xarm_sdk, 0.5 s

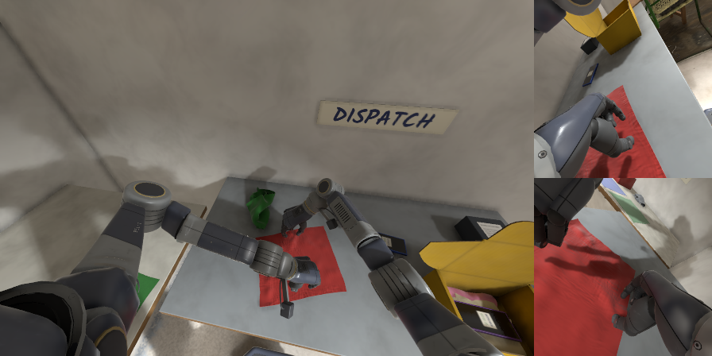R 531 -10 26, 0 0 -100, -34 94 0, 20, tips 15 22 124, 15 71 125, 7 44 74, -10 41 66, -21 39 59. L 347 -59 34, 0 0 -100, -34 94 0, 20, tips 15 -23 124, 15 -71 125, 7 -44 74, -10 -40 66, -21 -39 60. Base. Head 10 42. Camera 117 14 685, 73 13 -67, 17 -98 0
right.set_servo_cartesian([531.1, -10.3, 26.3, 179.9, 0.0, -160.4])
right.set_gripper_position(178)
right.move_thumb(15.1, 22.4, 124.1)
right.move_index(15.2, 71.2, 125.0)
right.move_middle(6.6, 43.8, 74.4)
right.move_ring(-9.9, 40.8, 65.6)
right.move_little(-21.3, 39.0, 59.4)
left.set_servo_cartesian([346.7, -58.7, 34.0, 179.8, 0.2, -160.2])
left.set_gripper_position(175)
left.move_thumb(15.1, -22.8, 124.3)
left.move_index(15.5, -71.3, 125.0)
left.move_middle(6.6, -43.6, 74.1)
left.move_ring(-9.9, -40.2, 65.9)
left.move_little(-21.3, -39.1, 59.7)
base.move(0.0, 0.0, 0.0)
head.move(10.0, 42.1)

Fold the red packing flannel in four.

right.set_servo_cartesian([529.6, -10.5, 17.3, 179.9, 0.0, -160.4])
right.set_gripper_position(181)
right.move_thumb(15.5, 23.0, 124.1)
right.move_index(15.3, 70.5, 124.9)
right.move_middle(6.6, 43.8, 74.5)
right.move_ring(-9.9, 40.7, 65.7)
right.move_little(-20.6, 39.1, 58.6)
left.set_servo_cartesian([348.2, -59.0, 16.8, 179.8, 0.1, -161.2])
left.set_gripper_position(176)
left.move_thumb(15.2, -22.5, 124.3)
left.move_index(15.4, -71.4, 125.0)
left.move_middle(6.6, -43.7, 73.8)
left.move_ring(-10.0, -40.5, 65.2)
left.move_little(-21.0, -39.0, 59.8)
base.move(0.1, 0.2, 0.0)
